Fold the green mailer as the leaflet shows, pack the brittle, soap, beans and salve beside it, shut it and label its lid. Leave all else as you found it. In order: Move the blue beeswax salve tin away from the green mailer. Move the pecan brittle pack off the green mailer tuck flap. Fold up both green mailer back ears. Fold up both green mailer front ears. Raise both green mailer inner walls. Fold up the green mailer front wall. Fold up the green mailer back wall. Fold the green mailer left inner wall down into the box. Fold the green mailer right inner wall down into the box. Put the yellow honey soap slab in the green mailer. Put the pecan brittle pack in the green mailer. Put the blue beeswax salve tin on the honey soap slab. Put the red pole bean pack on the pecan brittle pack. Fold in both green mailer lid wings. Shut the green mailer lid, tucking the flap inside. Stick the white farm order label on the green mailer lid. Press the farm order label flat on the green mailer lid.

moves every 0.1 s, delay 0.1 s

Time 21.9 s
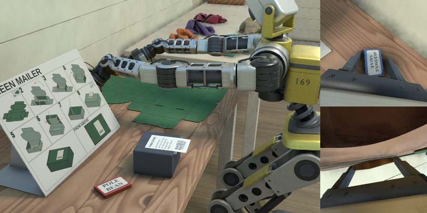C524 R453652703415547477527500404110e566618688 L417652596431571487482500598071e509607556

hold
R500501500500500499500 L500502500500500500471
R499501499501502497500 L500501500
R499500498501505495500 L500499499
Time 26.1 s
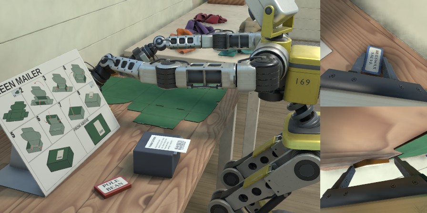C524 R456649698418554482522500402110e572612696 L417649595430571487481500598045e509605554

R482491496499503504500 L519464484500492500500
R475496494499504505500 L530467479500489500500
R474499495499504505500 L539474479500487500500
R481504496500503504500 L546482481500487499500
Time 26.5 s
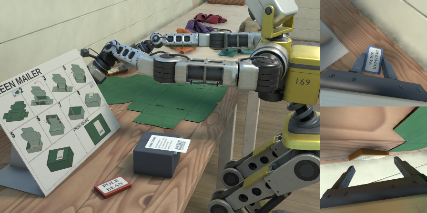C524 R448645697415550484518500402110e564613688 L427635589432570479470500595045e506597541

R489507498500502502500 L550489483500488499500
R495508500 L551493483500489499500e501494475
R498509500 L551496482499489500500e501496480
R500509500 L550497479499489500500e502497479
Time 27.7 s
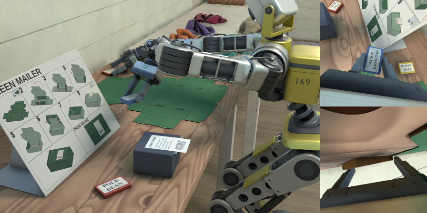C524 R444650696413547486516500401110e560616682 L479630551452571448427500568045e515578508

L510525455500484500500e511501477
L507531463500486500500e505511483
L506533472500489500500
L504529485499493500500
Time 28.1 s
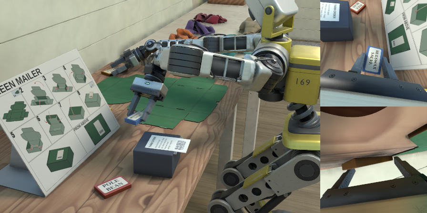C524 R444650696413547486516500401110e560615682 L483642534464571439414500550045e518581500

L501524495
L500517500500500500500
L500511500
L500505500
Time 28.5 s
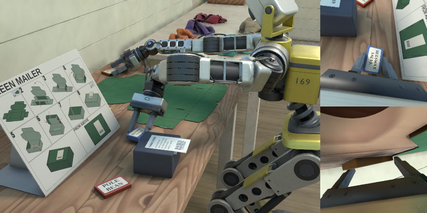C524 R444650696413547486516500401110e560616682 L483651531467570437412500547045e516585500

hold
L500500501
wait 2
L500500500
R501500499 L500500500500500500515
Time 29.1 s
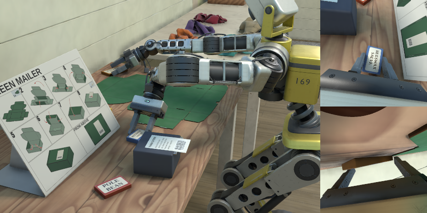C524 R444650696413547486516500401110e560616682 L483652531467571437412500547045e516585501

R503500496
R506500495 L500496500
R508500494 L500488500
R509500495 L500479500
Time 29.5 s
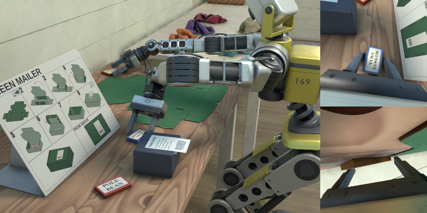C524 R446650695413547486515500401110e564616687 L483651531467571438412500547060e517584500

R510501494 L500473500
R509501494 L500472500
R509501494 L500475500
R508501493 L500484500
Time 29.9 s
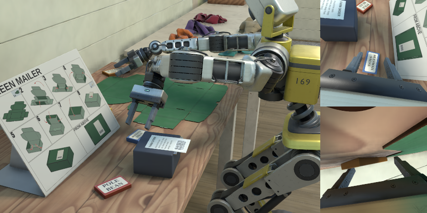C524 R449650692413547487516501401110e569615692 L483640531467571438412500547060e519581498

R508501492 L500493500
R507501492
R506501493
R504500495
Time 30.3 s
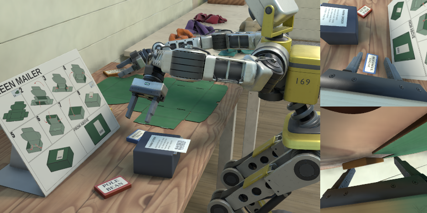C524 R453650689413547487516501401110e572613696 L483637531467571438412500547060e519580498

R502500497
hold
hold
hold
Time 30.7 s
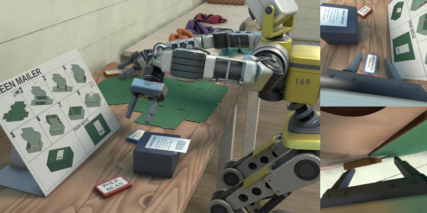C524 R454650688413547486516500401110e573612696 L483637531467571437412500547060e519580498

R498500502500498500500
R496500504500494500500
R493500508500489500500
R493500508500486500500
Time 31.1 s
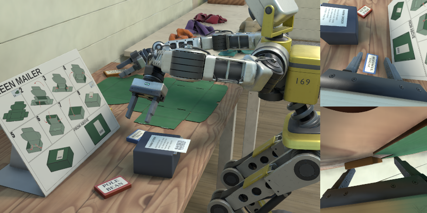C524 R452650690415548479524500403110e570616693 L483637531467571437412500547060e519580498

R494501507500488501500
R496501504500491501500
hold
R499500501501498500500
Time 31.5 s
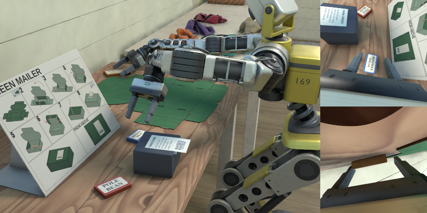C524 R450651692418547467537499407110e562617685 L483637531467571438412500547060e519580498

hold
R500500500
hold
hold
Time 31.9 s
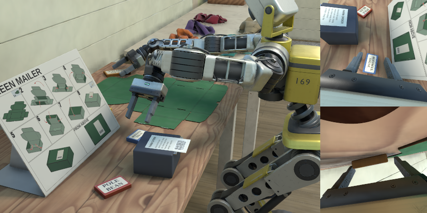C524 R450651692418547467538500407110e562617684 L483637531467571437412500547060e519580498

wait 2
R500501501500500500464
R500502501
hold
R500501499
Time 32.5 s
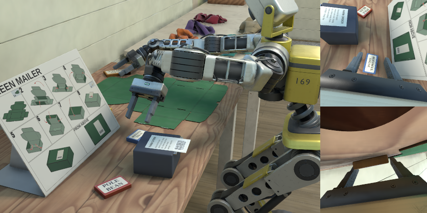C524 R450651692418547467537500407074e562617684 L483637531467571437412500547060e519580498

hold
hold
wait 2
R500500500500500500486
hold
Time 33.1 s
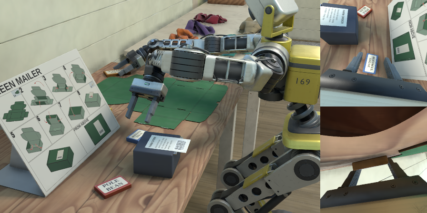C524 R450651692418547467537500407074e562617684 L483637531467571437412500547060e519580498

hold
R500500500500500500497
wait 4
R500500500500500500510
R500500500500500500503
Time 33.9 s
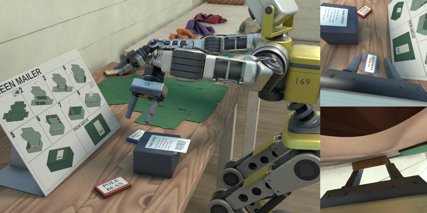C524 R450651692418547467537500407064e562617684 L483637531467571437412500547060e519580498

hold
hold
hold
hold
R500500500500500500496
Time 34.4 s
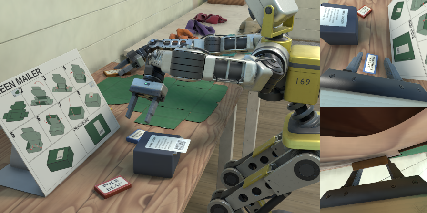C524 R450651692418547467537500407064e562617684 L483637531467571437412500547060e519580498

hold
hold
hold
R501491501 L498500504501503498500
R505483503500501500500 L496500510502507496500
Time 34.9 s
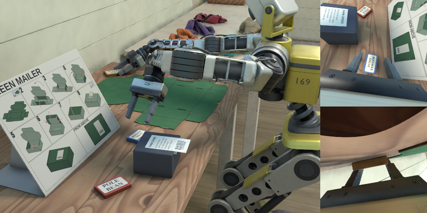C524 R450650692418547467538500407061e562617685 L483637532467571438412501548060e519580498

R514480511 L495500516503511494500
R524485518500502500500 L493500520504513493500
R532490524500503500500 L492500522504515492500
R537494525500504500500 L493500523504516491500
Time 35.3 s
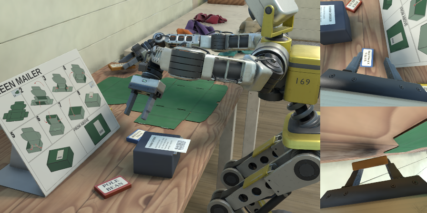C524 R459644699417547470534500406061e575615697 L480637540464578448423506564060e518580500

R541497521500506500500 L493500523504516491500
R543498514500508500500 L493500523505516491500
R544500503500511500500e553484525 L493501523505516491500
R543502494500512500500e550476520 L493501523504515492500
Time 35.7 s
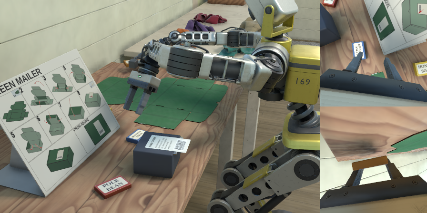C524 R477643705414548481522501402061e596612709 L477637550464585462442511580060e517579502

R539502490499511501500e540480513 L494500520504513493500e498497507
R534503489498509500500 L495500518504512493500
R531503489499509500500 L495499517504512494500
R529505491500509500500 L495501519504514493500
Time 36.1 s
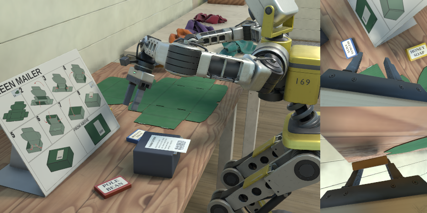C524 R493645701412547494507500400061e612607713 L475637558467591474459512590060e516579504

R524507494500507500500 L495500522504515492500
R514510497499504500500 L494500523504515491500
R505512498 L494500523504515491500
R501512499 L494500523505516491500
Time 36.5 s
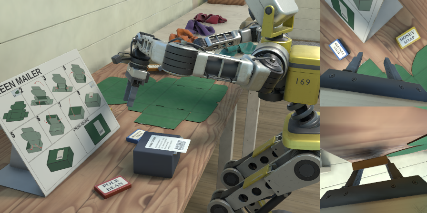C524 R500649699412547500500500400061e618609713 L473637567475596485481510598060e514580509

R500510500 L495500523505516492500
R500506500 L495500522504516492500
L495500522504516491500
L495499522505516491500
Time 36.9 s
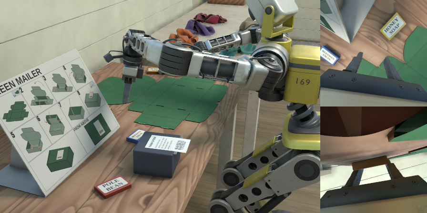C524 R500651699412547500500500400061e618610713 L471637577485599496506504600060e511582515

L495499522505515491500e494503519
L495499522504515492500e495501521
L496500520504514493500
L497500516503512494500
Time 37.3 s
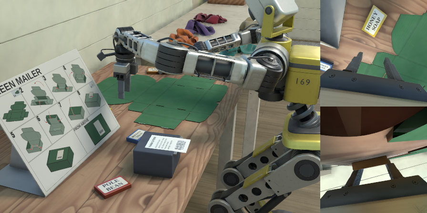C524 R500651699412547500500500400061e618611713 L469637586498600505528496596060e509583523

L498500510502508496500
L499500506501504498500
hold
hold
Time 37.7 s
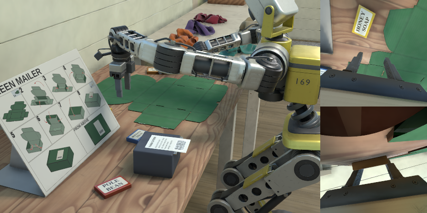C524 R500651699412547500500500400061e618611713 L468637589503600507535493593060e508584527

hold
R499500500500501500516
hold
hold
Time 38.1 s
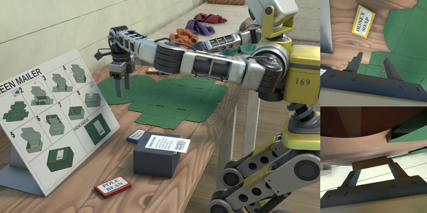C524 R500651699412547500499500400077e617611713 L468637589503600507535493594060e508584527

R500500500
R500498500
R500490500
R500482500
R500479500
